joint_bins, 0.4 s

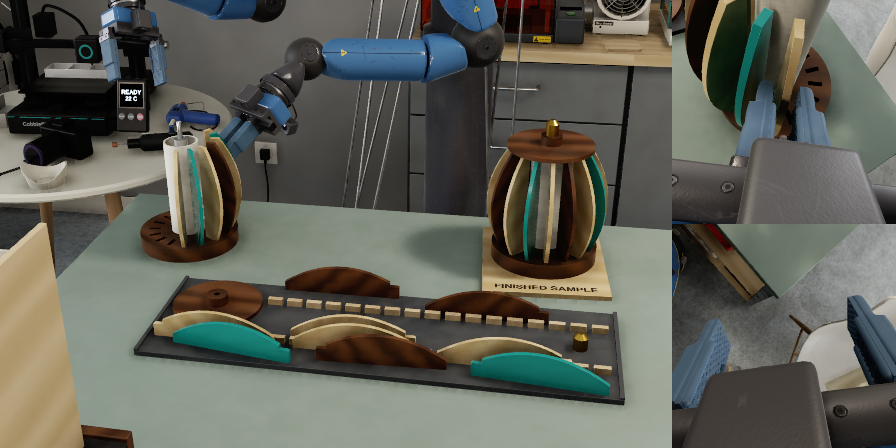R joints -15 23 94 32 -104 -95, 549 23 1071, 3 53 -85, 85 43 31, 94. L joints -6 -26 122 -33 -47 41, 448 269 997, 77 33 -54, 39 -92 0, 17. Torso joints 802. Base. Camera 755 1780 1593, -28 -85 -43, -94 33 -2

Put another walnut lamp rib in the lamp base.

128 129 127 128 128 128 255 132 122 156 160 87 75 46 128 128 128 128
